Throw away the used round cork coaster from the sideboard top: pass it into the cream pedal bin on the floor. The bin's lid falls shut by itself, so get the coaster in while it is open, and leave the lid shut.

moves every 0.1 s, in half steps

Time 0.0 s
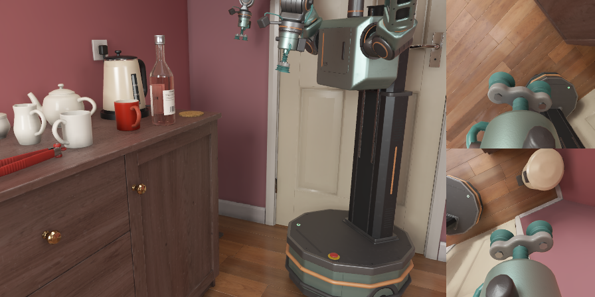C515 R523499765484599497419489557040e563426703 L546519535483599500489499599040e625447536

hold
hold
R494506498501496498500
R484516497503490497500e493504502
R472526495505484497500e489506501
R463536490508478496500e485510501
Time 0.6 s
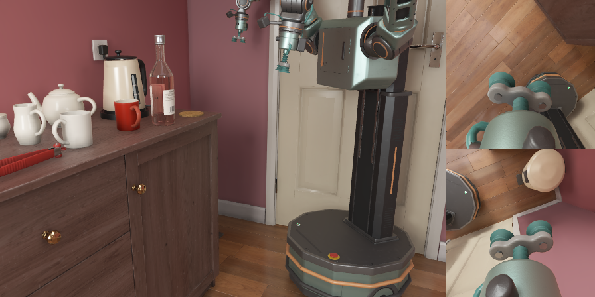C515 R519503764486599499414489550040e561427704 L546519535483599500489499599040e625447536

R453546484508472494500e479514499
R444556477511466493500e477516501
R436564471511458493500e473520499
R432574459511454493500e470524501
R425582446512448496500e468526500
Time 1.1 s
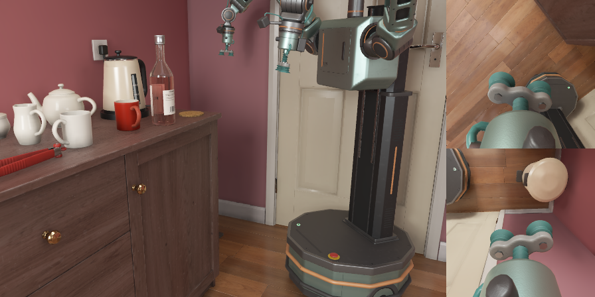C515 R503520756493600504401493515040e554432704 L546519535483599500489499599040e625447536

R421586432511444497500e467526498
R423590416509440499500e467530498
R426594400508436501500e467532498
R429590384508436502500e467534498
R435584371504436506500e468534496
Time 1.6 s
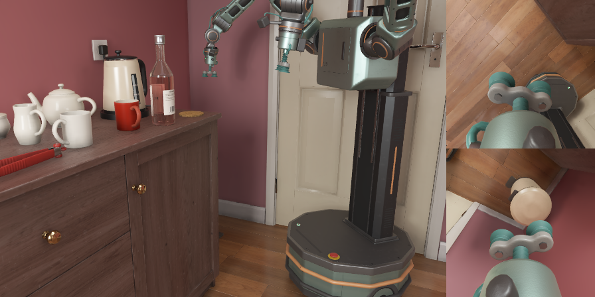C515 R483543731491599508408495460040e546440704 L546519535483599499489499599040e625447536

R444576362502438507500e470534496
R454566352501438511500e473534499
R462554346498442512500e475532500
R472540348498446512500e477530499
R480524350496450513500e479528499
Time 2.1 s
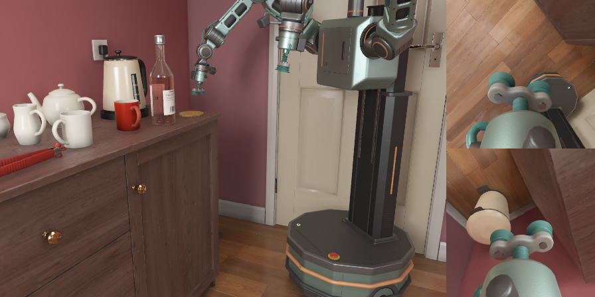C515 R473558692481598500441488420040e538449703 L546519535483599499489499599040e625447536

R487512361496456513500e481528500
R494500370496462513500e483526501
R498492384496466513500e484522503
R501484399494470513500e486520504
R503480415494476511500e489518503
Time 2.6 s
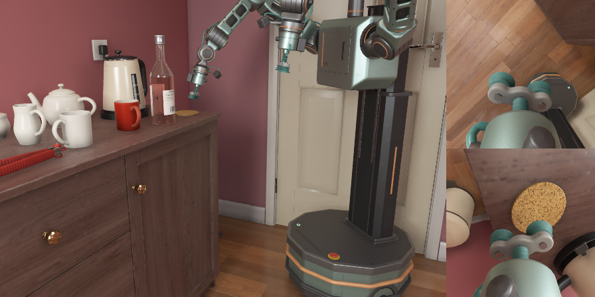C515 R471557661472595488471480406040e534455703 L546519535483599500489499599040e625447536

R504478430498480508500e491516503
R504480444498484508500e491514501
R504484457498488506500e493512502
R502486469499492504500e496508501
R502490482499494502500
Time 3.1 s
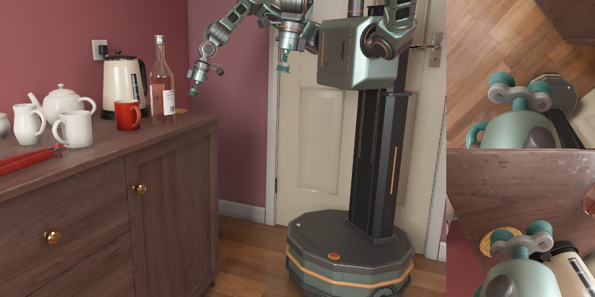C515 R472553649469594484484478404040e532459704 L546519535483599500489499599040e625447536

hold
hold
hold
R494504506
R485508514501500498500
R472516527501502496500
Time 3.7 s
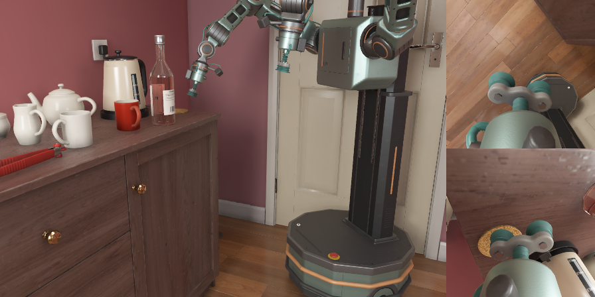C515 R470554650469594483484478404040e531460704 L547519535483599500489499599040e625447536

R460522537504502495500
R454528544506500494500
R451528547506500494500
R451530545504500493500
R453532541504500493500
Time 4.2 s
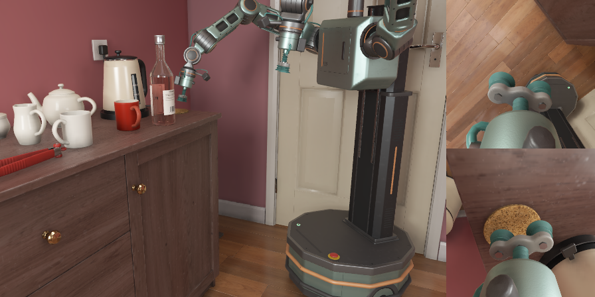C515 R458561662475596488482483403040e527468704 L546519535483599500489499599040e625447536

R466534527
R483534507
R491526497
R495520496
R494514498
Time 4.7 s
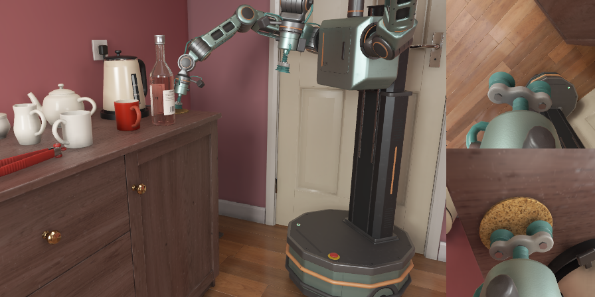C515 R454568663476597489482484403040e525477702 L546519535483599500489499599040e625447536

R496514499500502500460
R496510499
R496508499
hold
hold
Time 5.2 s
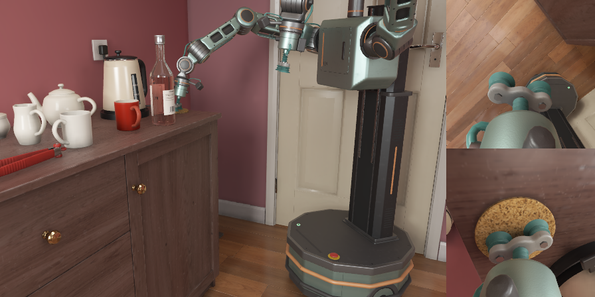C515 R453570663477597489481485403000e524479701 L546519535483599500489499599040e625447536

hold
hold
R500494500 L492502512504502501500
R500486500 L481506525511504504500
R500470500 L464512545521508507500
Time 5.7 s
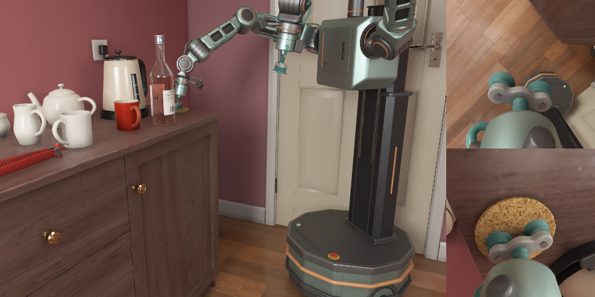C515 R453568663477597490481485403000e525479701 L544520539481598505491493599040e624448536

R500456500498500499500 L450518562528512511500
R503442499491500495500 L444522574532512513500
R508436496485500489500 L445524579534512513500
R514432496480502483500 L445524583535512514500
R516434495477504480500 L449524584537512514500
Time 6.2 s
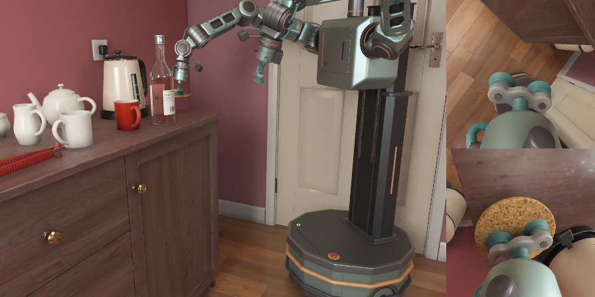C515 R455553662487597480478477405000e526470706 L530526559474590535504465593040e617457533

R519442494474504477500 L454524588537512516500
R520454492472504476500 L457524587537510516500
R522464490471504478500 L461526588537510516500
R524472491471506478500 L464526591539510517500
R528480490473506481500 L467524592539510517500
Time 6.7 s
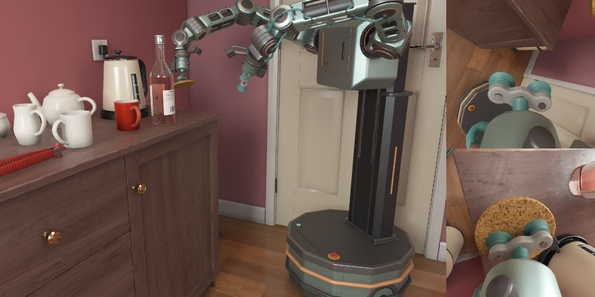C515 R461542660505590457467461414000e525469717 L519533582468569564520438576040e610472529

R532486492473508481500 L470524591539508517500
R534494492471508480500 L474524592536508518500
R538500494470508482500 L478524594536506518500
R542504495470508484500 L479524596538506519500
R546506496470510484500 L481524595538506519500
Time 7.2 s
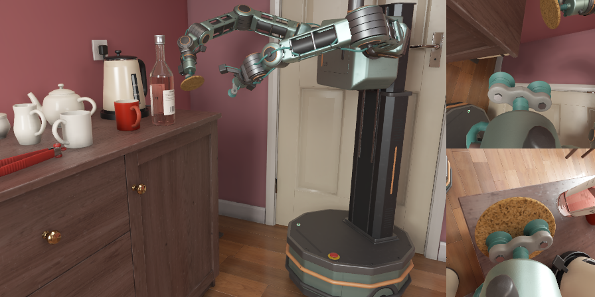C515 R472542658516575436454448428000e524474734 L513539606465540585535422551040e601491529

R549510499470510484500 L485522596536506518500
R554512503470512484500 L489522597536504518500
R559512507469512486500 L491520598538502519500
R564510510466512487500e521562589 L493520599538502519500
R568508516468512489500e529562590 L495518597536502518500
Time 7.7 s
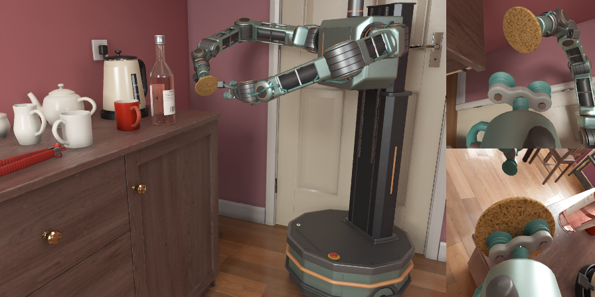C515 R487545659518552416440438449000e527487755 L510544632465505593549416524040e590513538

R572508519468514489500 L497518598536502518500
R573504520469514492500 L501516593535502520500
R570500519473512493500 L504514583534500519500
R556500510480508496500 L505512556527498513500
R539502498488506498500 L506508527518498508500
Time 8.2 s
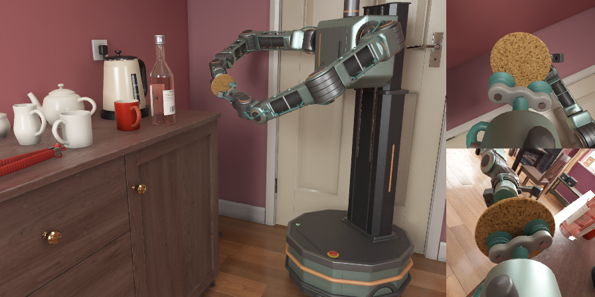C515 R502545668513529405432433470000e536498773 L509547656467476591561421502040e584536553

R522502484 L507506498
R513500473
R511498466504502501500
hold
L507502473
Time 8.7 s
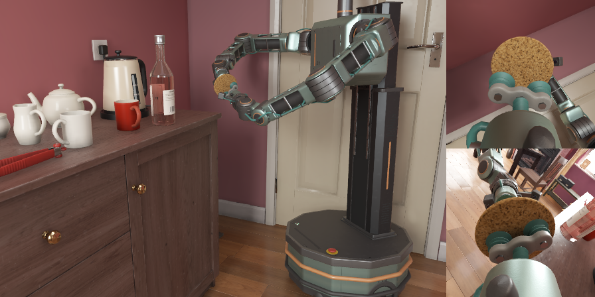C515 R504545666512528405432433471000e534497770 L510548655467474591562422500040e588539550

R503504478 L501502490504500501500
R499506489 L492500506504500501500
R495506496 L489500515
R495506503 L487498519503500499500
R495506503 L487498519503498499500
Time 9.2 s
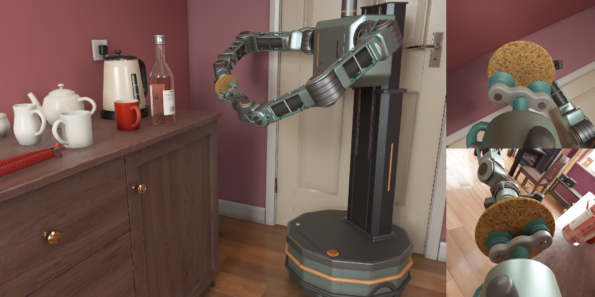C515 R506546663512529405432433471000e534498770 L509547655467470589563422498040e586540553

R498504499 L490498518502498501460
R499504496 L492498512502498501500
R501504492 L493498508
R502504488 L494500504
R502504486 L497500503
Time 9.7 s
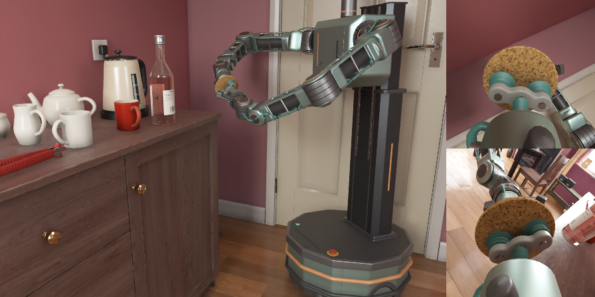C515 R505546662512529405432433471000e534498770 L507545659466470589563423498000e584540556

R505504485 L497500503
R504504487 L499500504
R503500499 L504500495
L501500503
hold
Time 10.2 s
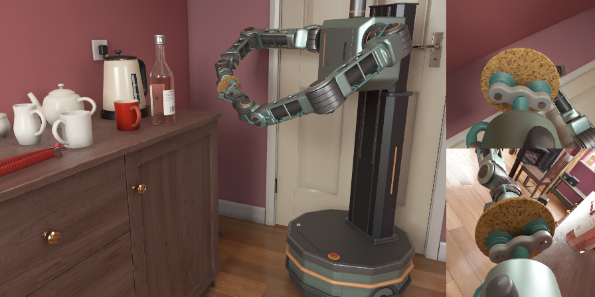C515 R508545654512532406433433469000e535499771 L509544652466467588564423496000e582540559

hold
R485508546
R495502515 L496504513
R505496485 L506498483504498501500
R512498483505504504500 L513500479508498502500
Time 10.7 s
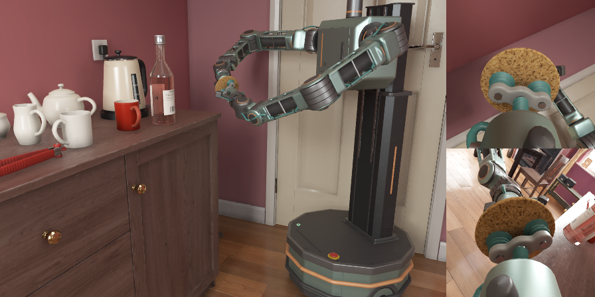C515 R506547661512530405432433471000e537500774 L507545659466469589563423497000e580539562

R515500505507506504500 L516502501509500505500
R521502538512508508500 L522504535512502508500
R531504554518508510530 L531506552520504511500
R541502549521508513500 L543504548525506514500
R546502545525510514500 L549504542527506515500
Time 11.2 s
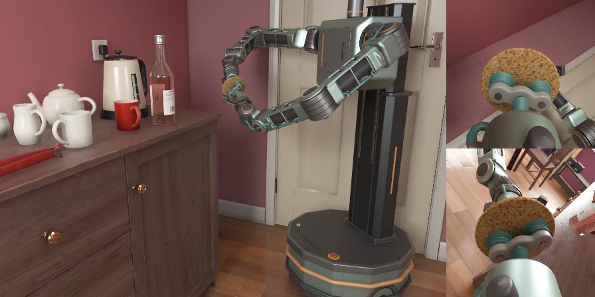C515 R514547670505544411436432463040e543495782 L515546668473453584570430483000e581549570

R545502549525510514500 L546504545527506515500
R544502550525506513500 L543504550527506513500
R534496545527502509500 L536498537528500509500
R522486537530498504500 L529492516530496504500
R509478543534496500500 L524490504532496500500
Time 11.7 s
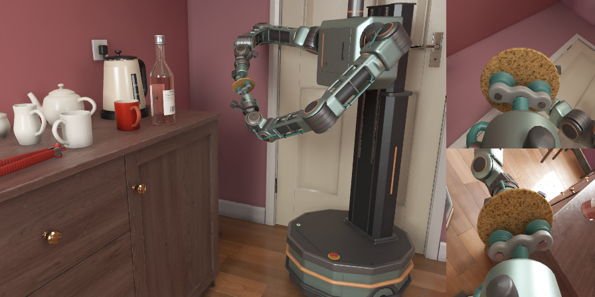C515 R523545682498565424441438448040e552490790 L524546676479431569575443466000e586562585

R499478561534496499500 L520488502532496500500
R486496582532496504500 L520486509532494500500
R476518593531494508500 L519484513532496498500
R474538592532494511500 L518484510532496498500
R474550586532494513500 L515484507528496499500
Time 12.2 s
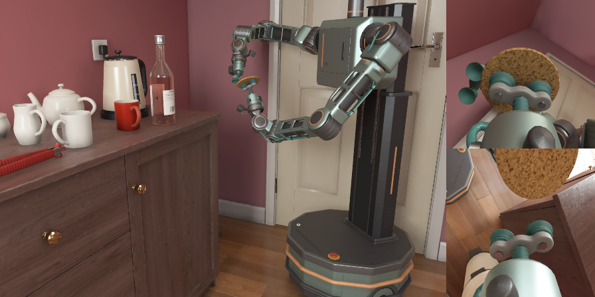C515 R518549703496583445447452431040e558488794 L529543678476415546576453454000e595572600

R476560579530496512500 L511488506520496498500
R476570574528496511500e503518505 L507494504513498500500
R478576568528496511500 L504496501
R479580565526498511500
R479582558524500510500
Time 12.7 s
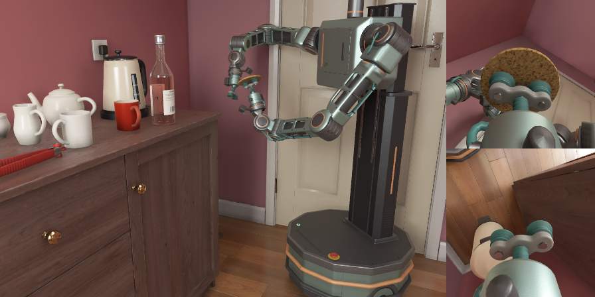C515 R513568722489593466453464419040e559492795 L530541678475411539576457451000e598575607

R482586555524500510500
R481588551524500510500
R482590549522502509500
R482592547520502509500
R482592547520504509500
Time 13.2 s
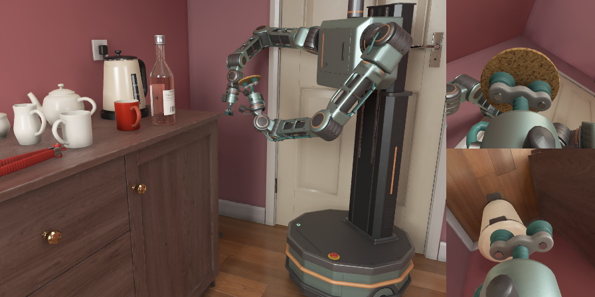C515 R508592735481597485455478413040e554495791 L530541678475411539576457451000e598575607

R481592544521506507500e463522471
R480592542521506507500e459528465
R479592539522506505500e456534460
R479592539522510505500
R477586537520512504500
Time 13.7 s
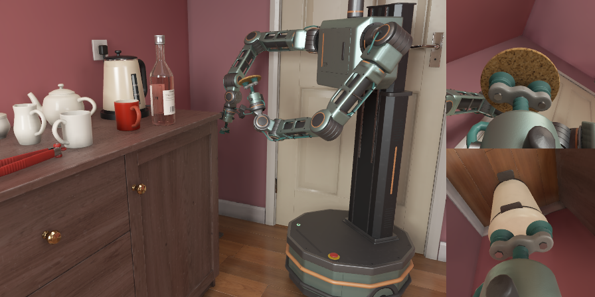C515 R502616746476597506450493414040e543503781 L530541678475411539576457451000e598575607

R480578535518510504500
R484556524512508502500
R491534516508506501500
R496514507
hold
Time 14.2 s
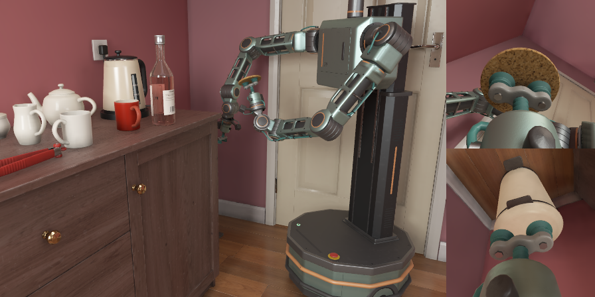C515 R499627751476596515446500416040e536510772 L530541678475411539576457451000e598575607

hold
hold
R502500501 L500502500
R502506501e501508503 L500506500e501506503
R500514500e502516501 L502514501e499514502
R500520500e500522500 L500520500e500522500
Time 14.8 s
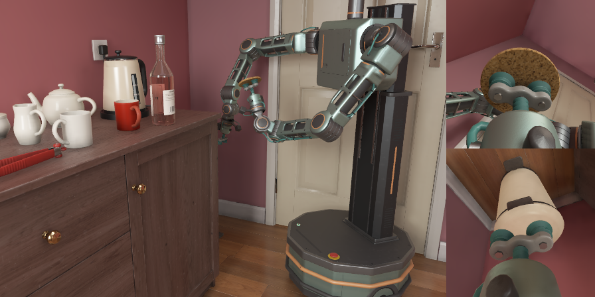C515 R499629751476596515446500416040e536512773 L531543679475411539576457451000e598576607

R501526498e500526500 L500526500e500528500
R500532500e500532500 L500532500e500534500
R500538500e500540500 L500538500e499540502
R500544500e498544499 L500544500e501542503
R500550500e497546495 L500550500e504544508
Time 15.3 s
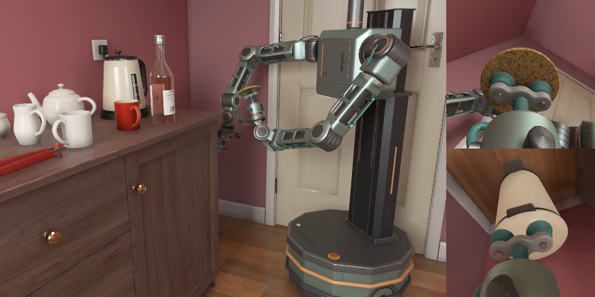C515 R499639751476596515446500416040e536521772 L531554678475411539576457451000e598585607

R500548500e497546497 L500548500e503544505
R500542500e500544500 L500544500e501542503
R500538500e500540500 L502540501e500540500
R500540500e500540500 L502540501e500540500
R500540500e500540500 L500540500e500542500
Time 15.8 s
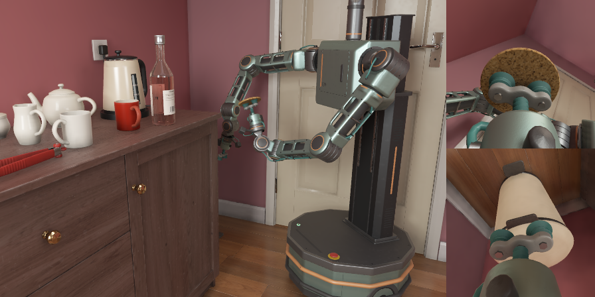C515 R499651751476596515446500416040e536532772 L531565679475411539576457451000e599596608

R500542500e500542500 L500542500e499542502
R500540500e500540500 L500540500e500542500
R500542500e500542500 L500540500e500542500
R500540500e500542500 L500540500e500542500
R500538500e500540500 L500540500e498540499
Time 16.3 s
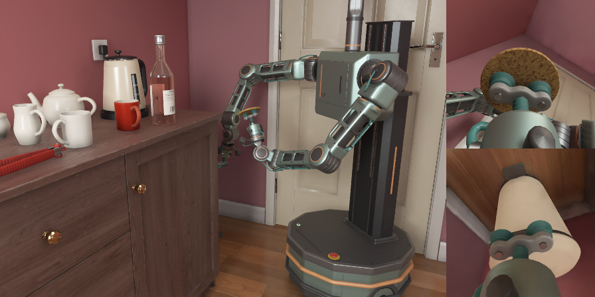C515 R499662751476596515446500416040e536543772 L530576679475411539576457451000e599607608

R500542500e500542500 L500542500e499542502
R500542500e500542500 L502542501e500542500
R500540500e500542500 L502540501e500542500
R500540500e500540500 L500540500e500542500
R500540500e500540500 L500540500e500542500
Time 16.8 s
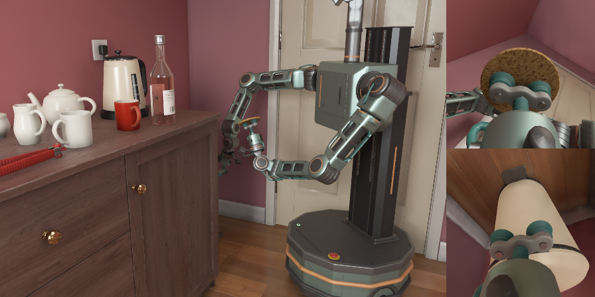C515 R499673751476596515446500416040e536554772 L530587679475411539576457451000e599618608

R500540500e502542501 L500540500e500542500
R502540501e501540503 L500540500e500540500
R502540501e500540500 L501540498e500540500
R500540500e500540500 L500540500e500540500
R500540500e500542500 L500540500e500542500
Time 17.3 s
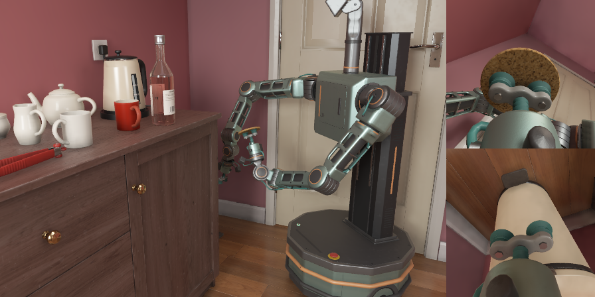C515 R499684751476596515446500416040e536565772 L530598679475411539576457451000e599629608

R500540500e500542500 L500540500e500542500
R500540500e500540500 L502540501e500542500
R500542500e498542499 L502542501e499542502
R500540500e500542500 L500542500e500542500
R500542500e500542500 L500542500e499542502
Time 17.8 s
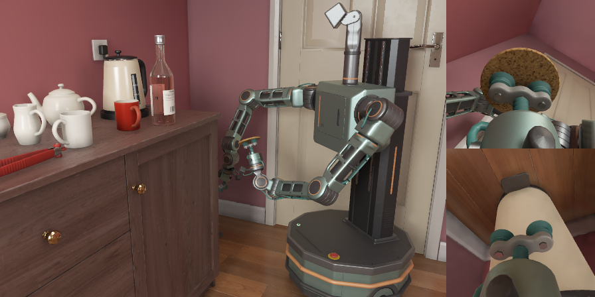C515 R499695751476596515446500416040e536576772 L530609679475411539576457451000e599640608

R500540500e500542500 L500540500e500542500
R500542500e500542500 L500540500e500542500
R500542500e500542500 L501542498e500542500
R501540498e500542500 L500542500e500540500
R501540498e500542500 L500540500e500542500
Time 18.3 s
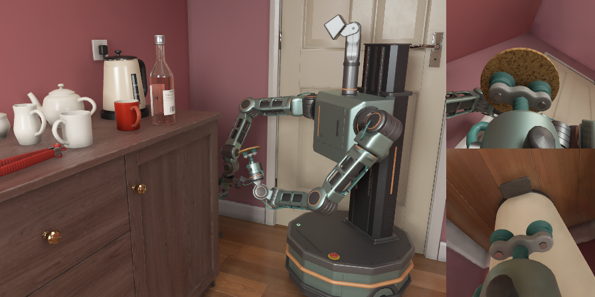C515 R499706751476596515446500416040e536587772 L530620679475411539576457451000e599651608

R500538500e500540500 L500538500e498542499
R500542500e500542500 L500542500e500542500
R500542500e500542500 L500542500e499542502
R500542500e500542500 L500542500e500542500
R500542500e500542500 L502542501e500544500
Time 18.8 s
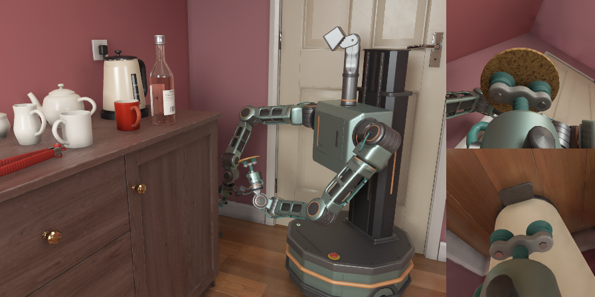C515 R499717751476596515446500416040e536598772 L530631679475411539576457451000e598662608

R500542500e500542500 L500542500e500544500
R500540500e501542503 L500540500e499542497
R500532500e503538505 L500534500e496540494
R502526501e503532505 L502526501e496536494
R500520500e501522503 L500520500e497526497
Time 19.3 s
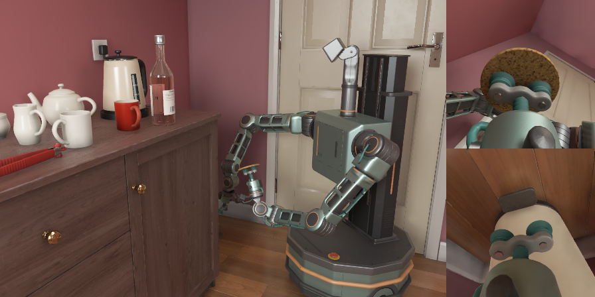C515 R499726751476596515446500416040e536608773 L531640679475411539576457451000e598673607

R500514500e500516500 L501512498e500514500
R500508500 L501506498e500506500
hold
L500502500
hold
hold
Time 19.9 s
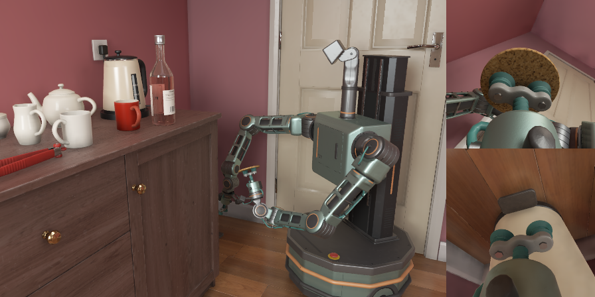C515 R499727751476596515446500416040e536610773 L531641678475411539576457451000e598675607

R499512504
R496528507
R489550513500498500500
R484570516
R482584522
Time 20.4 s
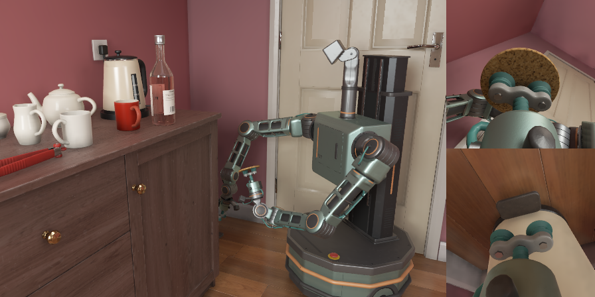C515 R497739754476596515447500415040e534617768 L530641678475411539576457451000e598675607

R482586522500498500500
R483580520
R482570515
R483562513
R484558511
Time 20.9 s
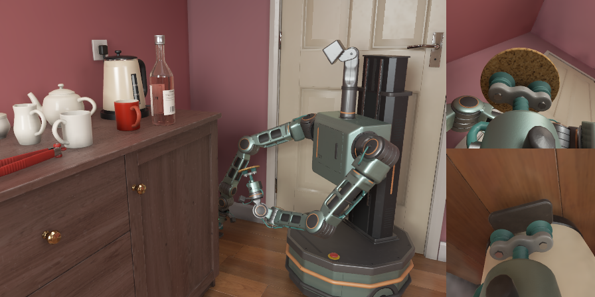C515 R492758759476596515447500415040e534634757 L531641678475411539576457451000e598675607

R487550508
R490540505
R494530504
R497524501
R499522502
